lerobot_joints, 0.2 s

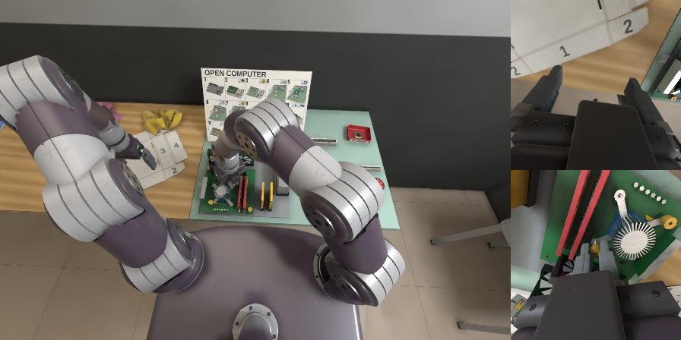R joints -45 40 33 79 0 28 -171, 360 109 61, 0 0 -100, -58 81 0, 14. L joints 37 23 30 94 0 32 -38, 369 426 152, 1 0 -100, 0 -100 0, 94. Torso joints 805. Base. Camera 8 6 807, 48 2 -88, 5 -100 0
{"right_j1.pos": -44.7, "right_j2.pos": 40.0, "right_j3.pos": 32.5, "right_j4.pos": 79.5, "right_j5.pos": -0.1, "right_j6.pos": 28.0, "right_j7.pos": -170.7, "right_grip.pos": 15, "left_j1.pos": 37.4, "left_j2.pos": 23.2, "left_j3.pos": 29.8, "left_j4.pos": 94.3, "left_j5.pos": 0.1, "left_j6.pos": 32.2, "left_j7.pos": -37.5, "left_grip.pos": 100, "t1.pos": 804.9, "forward.pos": 0.0, "left.pos": 0.0, "turn_left.pos": 0.0}

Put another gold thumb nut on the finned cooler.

{"right_j1.pos": -44.7, "right_j2.pos": 41.0, "right_j3.pos": 32.5, "right_j4.pos": 78.7, "right_j5.pos": -0.1, "right_j6.pos": 27.9, "right_j7.pos": -170.7, "right_grip.pos": 0, "left_j1.pos": 37.4, "left_j2.pos": 23.2, "left_j3.pos": 29.8, "left_j4.pos": 94.3, "left_j5.pos": 0.1, "left_j6.pos": 32.2, "left_j7.pos": -37.5, "left_grip.pos": 100, "t1.pos": 804.9, "forward.pos": 0.2, "left.pos": 0.0, "turn_left.pos": 0.0}
